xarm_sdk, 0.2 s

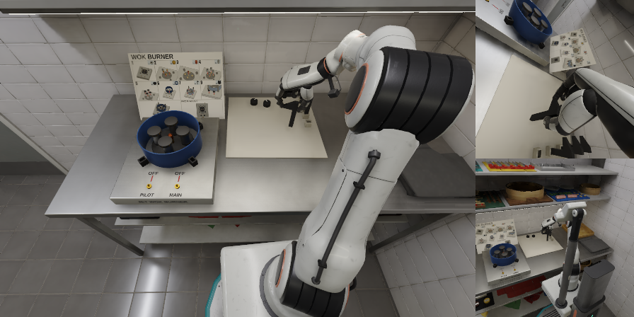R 661 -127 179, 19 -9 -98, 47 88 1, 31, tips 22 30 177, 22 102 178, 9 64 89, -14 61 79, -31 59 72. Base. Camera 16 148 711, 60 -6 -80, -10 -100 0
arm.set_servo_cartesian([660.7, -126.6, 179.5, 179.6, 12.2, 151.7])
arm.set_gripper_position(196)
arm.move_thumb(21.5, 30.4, 176.6)
arm.move_index(21.7, 101.8, 178.1)
arm.move_middle(8.9, 64.4, 88.9)
arm.move_ring(-14.2, 60.8, 79.4)
arm.move_little(-31.1, 59.2, 72.0)
base.move(0.0, 0.0, 0.0)

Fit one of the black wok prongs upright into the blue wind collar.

arm.set_servo_cartesian([635.9, -78.9, 191.7, 179.4, 12.6, 142.2])
arm.set_gripper_position(100)
arm.move_thumb(22.3, 47.5, 172.9)
arm.move_index(23.6, 84.7, 174.8)
arm.move_middle(8.9, 64.4, 88.8)
arm.move_ring(-14.5, 61.2, 79.1)
arm.move_little(-30.5, 59.1, 72.0)
base.move(0.0, 0.2, 0.0)
